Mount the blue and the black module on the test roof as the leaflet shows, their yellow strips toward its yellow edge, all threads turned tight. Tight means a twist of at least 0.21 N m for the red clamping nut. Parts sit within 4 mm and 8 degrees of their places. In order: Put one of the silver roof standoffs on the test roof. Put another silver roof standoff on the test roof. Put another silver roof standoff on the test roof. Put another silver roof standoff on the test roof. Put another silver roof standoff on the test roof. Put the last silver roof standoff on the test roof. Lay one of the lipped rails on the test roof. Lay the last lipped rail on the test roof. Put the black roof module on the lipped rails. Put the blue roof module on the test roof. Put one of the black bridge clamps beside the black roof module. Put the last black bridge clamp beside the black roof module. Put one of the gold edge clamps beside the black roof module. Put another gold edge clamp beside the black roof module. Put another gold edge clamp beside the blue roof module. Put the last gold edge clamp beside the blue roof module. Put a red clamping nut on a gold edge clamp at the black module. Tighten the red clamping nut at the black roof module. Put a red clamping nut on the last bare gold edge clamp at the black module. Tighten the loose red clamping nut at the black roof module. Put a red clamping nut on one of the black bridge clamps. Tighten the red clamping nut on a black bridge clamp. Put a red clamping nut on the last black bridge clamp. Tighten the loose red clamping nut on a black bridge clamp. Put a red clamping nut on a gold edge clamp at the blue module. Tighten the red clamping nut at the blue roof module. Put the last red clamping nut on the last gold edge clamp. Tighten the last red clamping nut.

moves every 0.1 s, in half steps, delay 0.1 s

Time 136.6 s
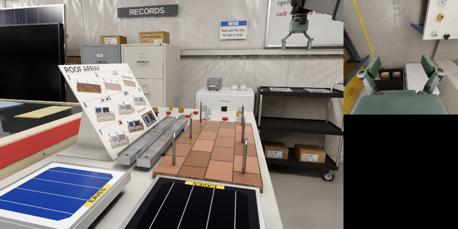C513 R654489544500600500404500529096e653440520

hold
R500504500
R500514500e500514500
R500532500e500532500
R500548500e500548500
R500562500e500562500
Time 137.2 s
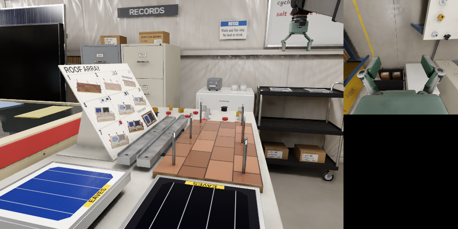C513 R654492544500600500404500529096e653442520

R500564500e500564500
R500564500e500564500
R500560500e500560500
R500556500e500556500
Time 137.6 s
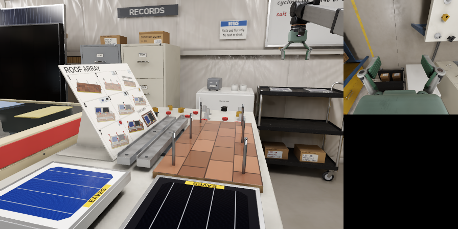C513 R654502544500600500404500529096e653452520

R500552500e500552500
R500550500e500550500
R500550500e500550500
R500548500e500550500
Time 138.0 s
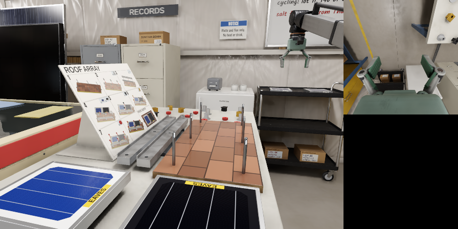C513 R654511544500600500404500529096e653461520

R500544500e500546500
R500534500e502536501
hold
hold
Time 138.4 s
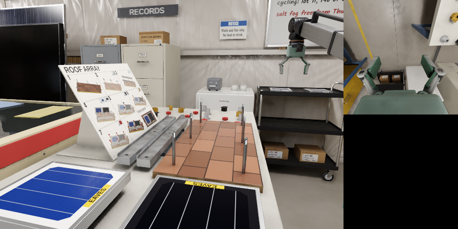C513 R654519544500600500404500529096e653469520

hold
hold
R486510506500500500460
R468518515500500500460
R441532528500500500460
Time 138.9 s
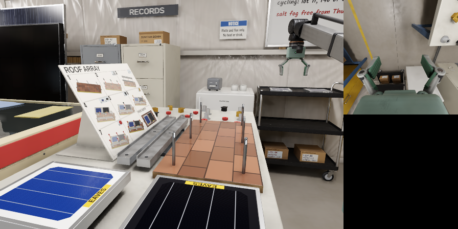C513 R654520544500600500404500529096e652470520

R417544538500500500460
R402554546500500500476
R397556548
R394556549
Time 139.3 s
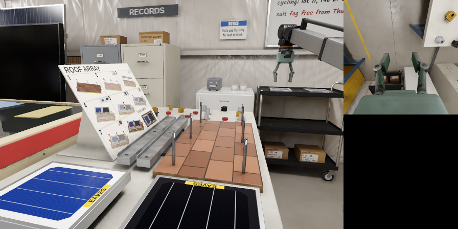C513 R642526549500600500404500529056e642476525

R394556549
R394558549
R394558549
R394558549
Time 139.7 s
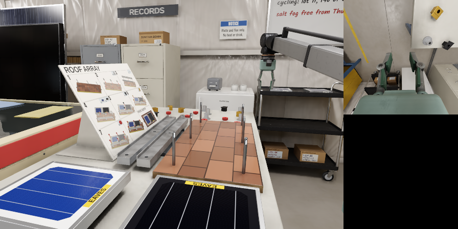C513 R625535558500600500404500529044e626484533

R394556549
R397554548
R403552544
R424540535
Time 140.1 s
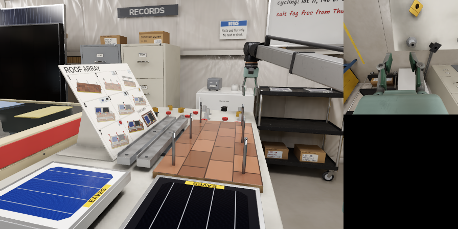C513 R607545566500600500404500529044e610492542

R448530523
R471516512
R484508505
hold
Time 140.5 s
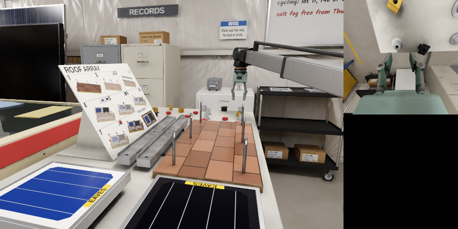C513 R597551571500600500404500529044e601497546

hold
hold
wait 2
R508514493
R515526488
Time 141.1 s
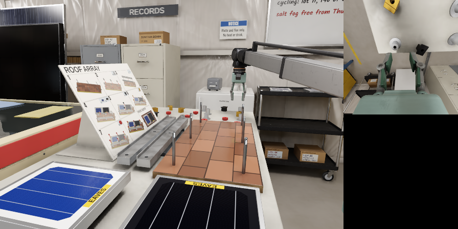C513 R596551571500600500404500529044e600498546

R520534483
R517530484
R513522489
R508514493
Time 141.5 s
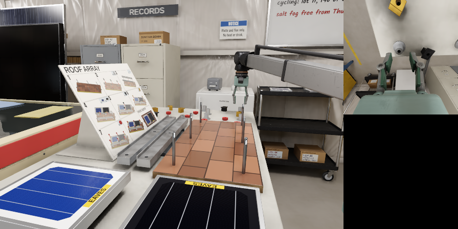C513 R599556568500600500404500529044e603501544

hold
hold
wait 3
R499508497
R499518497
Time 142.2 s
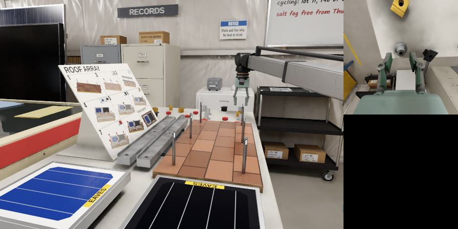C513 R599557568500600500404500529044e604503543

R498532499
R500540500
R500536500
R500528500
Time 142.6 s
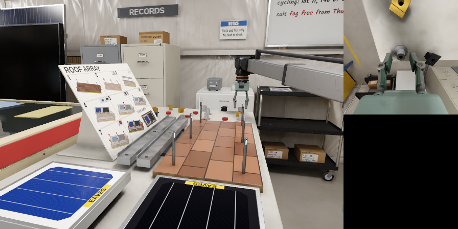C513 R599562567500600500404500529044e603507543

R500516500
hold
hold
R500500500500500500468
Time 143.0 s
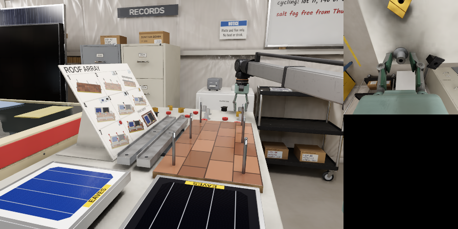C513 R599565567500600500404500529044e604510543

hold
hold
hold
hold
hold
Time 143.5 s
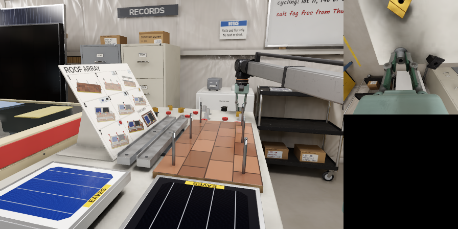C513 R599565567500600500404500529020e604510543

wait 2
R500478500
R499454497
R489428487
R475416474
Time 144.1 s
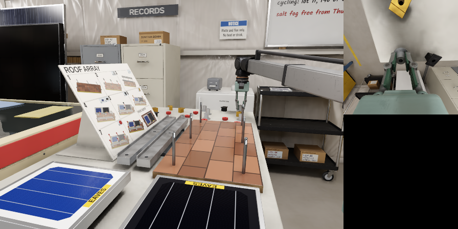C513 R599560567500600500404500529020e604507543

R450424449
R428440427
R412456410
R404462403
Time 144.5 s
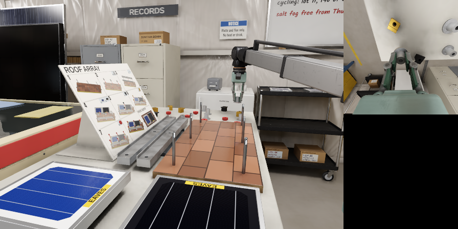C513 R591549559500600500404500529020e597497536

R401462400
R401462400
R401462400
R401464400
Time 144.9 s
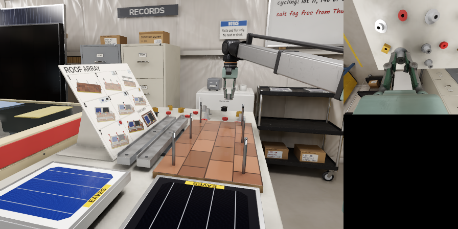C513 R574542542500600500404500529020e583491521

R399468399
R399472399
R400480397
R399486399
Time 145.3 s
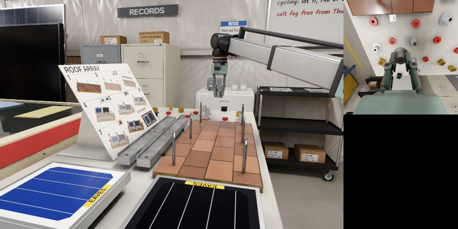C513 R558537525500600500404500529020e569486505

R399492399
R404496403
R423500422
R446500443
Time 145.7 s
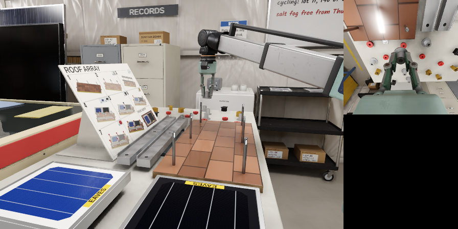C513 R541536509500600500404500529020e554485489

R469500468
R482500482
hold
hold
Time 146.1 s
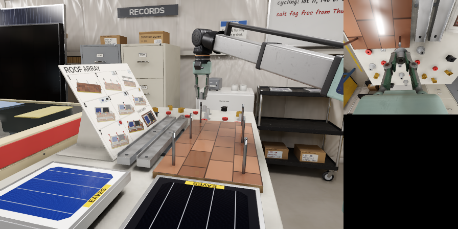C513 R536536503500600500404500529020e548485482

hold
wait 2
R498502490
R498502481
R497502476
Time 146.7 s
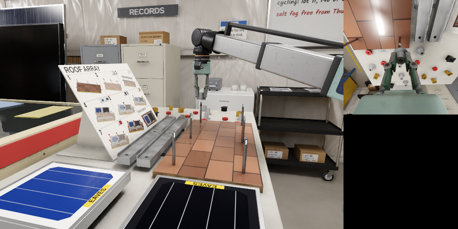C513 R535536503500600500404500529020e548485482

R497502476
R498506483
R498508490
R499510497
